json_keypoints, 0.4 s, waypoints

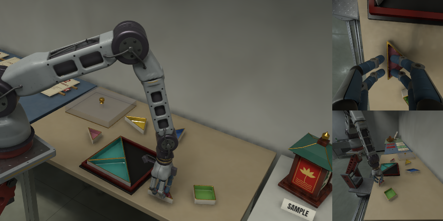R 541 -362 45, 0 0 -100, 98 22 0, 12, tips 18 -14 147, 18 14 146, -18 14 146, -18 -14 146. Base. Camera -315 -974 1027, 70 51 -51, 63 -77 9
{"arm": {"points": [540.3, -362.2, 164.8, 524.9, -365.3, 44.8, 556.3, -358.1, 44.9], "thumb": [18.4, -14.1, 146.6], "index": [18.4, 14.1, 146.4], "middle": [-18.4, 14.3, 146.4], "ring": [-18.4, -14.3, 146.4]}, "base": [0.0, 0.0, 0.000]}

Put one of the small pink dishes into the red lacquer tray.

{"arm": {"points": [540.0, -363.0, 148.3, 524.6, -366.0, 28.3, 556.1, -359.2, 28.4], "index": [18.4, 14.5, 146.5], "middle": [-18.4, 14.4, 146.3], "ring": [-18.4, -15.2, 146.2]}, "base": [0.1, 0.4, -0.001]}
